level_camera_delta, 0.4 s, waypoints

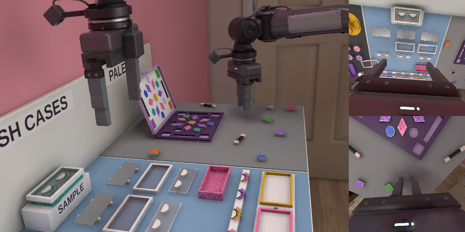R 177 350 1012, 0 100 0, -33 1 94, 21. L -100 183 566, 0 100 0, 29 0 96, 110. Base. Camera 391, -2 35 94, 100 7 0

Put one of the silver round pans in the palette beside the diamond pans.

R403501493500463501494 L500500500500500500500 B500500500
